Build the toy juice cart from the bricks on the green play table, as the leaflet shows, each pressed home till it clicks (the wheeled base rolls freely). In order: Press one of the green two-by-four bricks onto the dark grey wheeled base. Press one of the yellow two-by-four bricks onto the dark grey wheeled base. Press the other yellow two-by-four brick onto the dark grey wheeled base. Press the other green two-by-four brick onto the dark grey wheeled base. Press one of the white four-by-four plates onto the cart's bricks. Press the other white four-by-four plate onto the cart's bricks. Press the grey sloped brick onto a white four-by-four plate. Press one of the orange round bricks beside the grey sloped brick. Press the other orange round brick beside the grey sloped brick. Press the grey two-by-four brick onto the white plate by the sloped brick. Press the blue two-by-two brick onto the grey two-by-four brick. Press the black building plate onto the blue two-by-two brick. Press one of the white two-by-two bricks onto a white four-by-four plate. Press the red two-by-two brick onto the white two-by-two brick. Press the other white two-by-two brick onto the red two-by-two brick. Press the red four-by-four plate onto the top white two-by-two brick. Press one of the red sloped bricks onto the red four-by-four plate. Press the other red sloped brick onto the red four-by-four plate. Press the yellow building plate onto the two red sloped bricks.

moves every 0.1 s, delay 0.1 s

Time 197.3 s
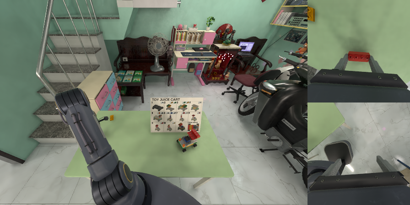C542 R625627243500600500587500450110e567541199 L399689360500600500550500413063e424567325

L560483494
L565484494500502500500
L565485494
L564485494
L565485494500502500500
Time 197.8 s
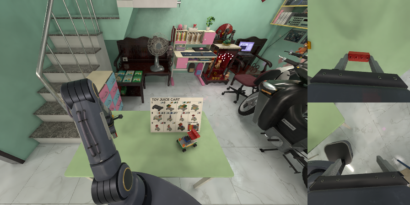C542 R625627243500600500587500450110e567541199 L432681357500600500548501412063e440554321

L565486494
L564487494
L564487494499501499500
L563487494499502499500
L565486494
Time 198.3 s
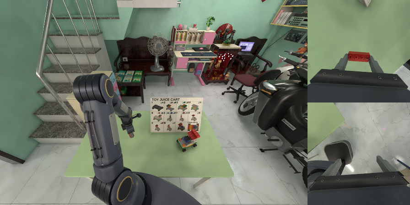C542 R625627243500600500587500450110e566541199 L462675355500600500545500411063e456548317

L566486494500502500500e536493490
L565487494
L564488494500502499500
L564488494
L564488494500501500500
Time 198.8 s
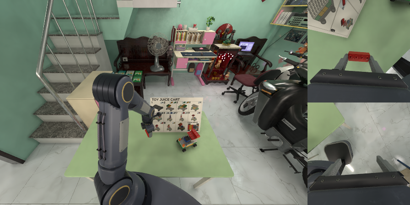C542 R625627244500600500587500450110e566541199 L496668352500600500543500410063e473546312

L565487494500502500500
L564488494
L563488494500501499500
L564488494500501499500e535509492
L564489494501502499500
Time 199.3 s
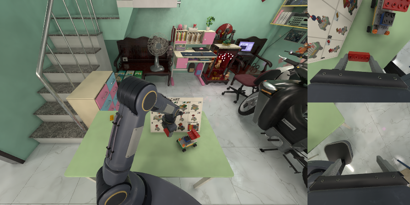C542 R625627243500600500587500450110e566541199 L533661349500600500540500409063e491549309

L565490494
L563490494500502500500
L557492495
L550494495500501499500
L532500497
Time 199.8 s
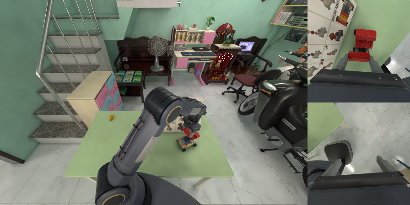C542 R625627244500600501587501450110e566541199 L561658347499600500538500408063e508558307

L517503498
L506504499
hold
hold
hold
hold
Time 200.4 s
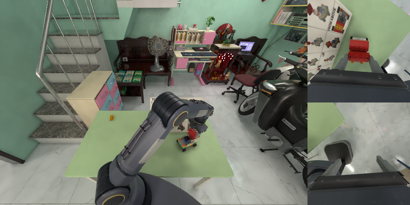C542 R625627243500600501587501450110e566541199 L566659346500600500538500408063e511560307

L498499500
L497499500
hold
L498499500
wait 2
L499507500500501500500
L500514500
